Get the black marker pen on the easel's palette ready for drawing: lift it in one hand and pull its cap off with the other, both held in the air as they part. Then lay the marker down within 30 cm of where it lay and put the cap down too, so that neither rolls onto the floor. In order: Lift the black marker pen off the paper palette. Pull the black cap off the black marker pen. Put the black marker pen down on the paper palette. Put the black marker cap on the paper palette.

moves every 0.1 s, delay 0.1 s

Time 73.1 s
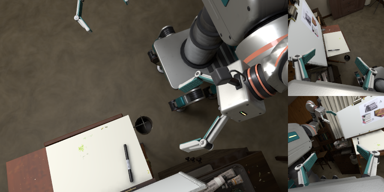C577 R473677357559507419420517443144e484719460 L525640269436573478506534594144e634615238

hold
R500497500e497493506 L500497500
R500490500e493480516 L501490500e507485506
R500480500e489464524 L501481501e512472511
R501472501e488454526 L501472501e514462514
R500468501e488451523 L501467501e512458514
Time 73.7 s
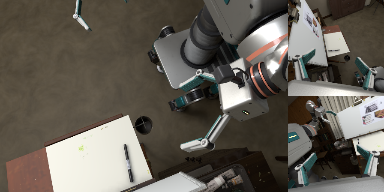C577 R473673357559507419420517443144e482714464 L525636269436573478506534594144e636612240

R499471500e492455518 L500470499e510460511
R499473500e494458515 L499473499e507463509
R499474500e496461512 L499475499e506466507
R500475500e496462511 L499474500e505467506
R500476500e496462511 L499475500e504467506
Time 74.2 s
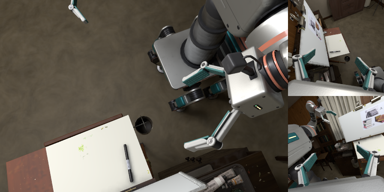C577 R473661357559507419420517443144e478695471 L525624269436573478506534594144e640595245

R500479500e497463511 L499479500e504470504
R499486500e497471511 L500486500e504477504
Re498482508 L500493500
R500498500
hold
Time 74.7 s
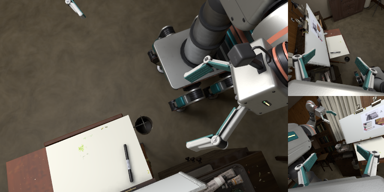C577 R473655357559507419420517443144e477682476 L525618269436573478506534594144e641584246

hold
hold
hold
R499499501501501499483 L499500499502501501483
R498499501503503498465 L498500498505502503466
R496499502506505495500 L497500495509504506500
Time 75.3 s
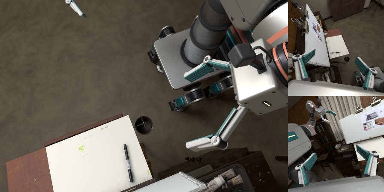C577 R473654357558507419419518444135e477681476 L525617269435573479507533594142e641585246

R495499502509507493468 L495501494513506508460
R494499503511509491500 L493502494517507509482e503561478
R493499503512510491479 L490504495519506509481
R493499504512511490500 L487506496520502507500
R493498505512511490479 L484510496520497504479
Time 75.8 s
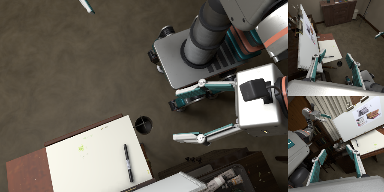C577 R471654358550513414416533456074e477679481 L522618266426567499511514598076e642605238

R493498505512511490500 L480516496519492500500
R493499504512510490479 L477521498517488496479
R493499504511509491500 L478522500512486494500
R494499503510509492500 L480521500508486493500e442534470
R495499503510508493500 L482519499506485494500e425555468
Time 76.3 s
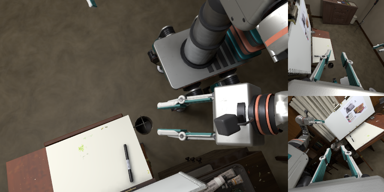C577 R468653360540522411417550475040e477675486 L514625266427568506499490600042e636611233

R495499503510509492500 L481521499505482494500e410564472
R494499504511509491500 L480523499504479493500
R493499505512510490500 L480523502503477492500
R493499505513510490500 L481522504501476492500
R493499505513511490500 L483521504499476493500
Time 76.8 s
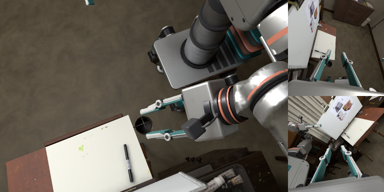C577 R466653361531531410422562494040e475670490 L506634265434575493472484595042e605631223

R493499504513511490500 L485521503498476494500
R493499505513511490500e494488503 L487520502498476495500e452484504
R493499505512511490500e492484501 L488520503498475497500e458478505
R493499505512511490500e491482499 L490519503497475498500e462474505
R493498505513511491500e490481499 L491519503497476500500e466468508
